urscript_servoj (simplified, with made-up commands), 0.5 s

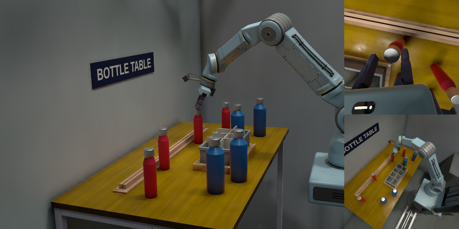R joints -4 37 -28 89 32 54 98, 669 -108 167, 39 15 -91, 37 -93 0, 47. Torso joints 540. Base. Camera 89 1539 515, 38 -90 -22, -92 -38 -4
servoj([-0.0645, 0.6403, -0.4947, 1.5573, 0.5624, 0.9380, 1.7023])
rq_move(89)
set_torso([0.540])
set_base([0.000, 0.000, 0.0000])

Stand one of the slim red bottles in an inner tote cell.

servoj([-0.0607, 0.6601, -0.4711, 1.5996, 0.6209, 0.8717, 1.6767])
